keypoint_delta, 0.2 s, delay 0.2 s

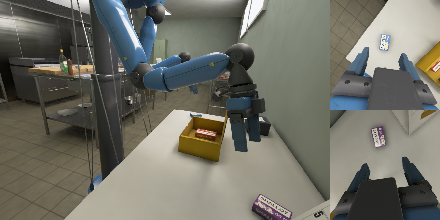R 236 209 384, 19 95 -26, -75 -3 -66, 80. L 202 212 1052, 37 93 6, 17 0 -99, 73. Base. Camera 400, 2 32 95, 100 -5 0

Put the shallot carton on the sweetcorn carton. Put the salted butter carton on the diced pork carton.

R545503466512493495512499495 L500500500
